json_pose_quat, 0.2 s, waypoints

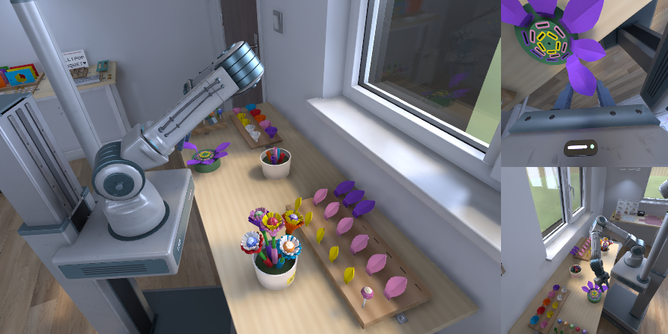R 110 400 105, -40 -2 -92, -22 -97 12, 45. Base. Camera 409 -601 704, -4 81 -59, 100 -1 -9
{"arm": {"position": [0.110, 0.400, 0.105], "rotation": [0.036, 0.971, -0.119, -0.202], "gripper": 0.045}, "base": [0.000, 0.000, 0.000]}

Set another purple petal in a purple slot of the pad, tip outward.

{"arm": {"position": [0.086, 0.412, 0.081], "rotation": [0.044, 0.977, -0.065, -0.198], "gripper": 0.044}}
